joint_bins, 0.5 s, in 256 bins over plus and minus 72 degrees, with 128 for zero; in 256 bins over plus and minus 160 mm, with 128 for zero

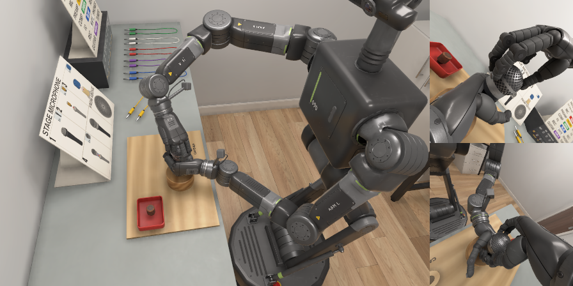R joints 92 27 -105 73 -47 68 99, 481 -76 175, 0 -1 -100, -41 91 -1, 46, tips 14 16 124, 25 76 125, 6 78 125, -10 43 56, -22 42 51. L joints 21 3 -56 78 98 30 13, 514 -130 127, 50 -86 7, -87 -50 0, 11, tips 15 -16 124, 18 -45 86, 5 -38 71, -10 -34 65, -20 -32 63. Torso joints 371. Base. Camera 525 587 951, -16 -65 -74, -98 18 5

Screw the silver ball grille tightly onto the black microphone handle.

135 137 118 148 119 98 169 83 128 128 128 128 128 128 128 128 128 128 128 128 128 128 128 128 128 128 128 128 128 128 32 128 128 128 128 128 128 128 128 128 128 128 128 128 128 128 128 128 128 128
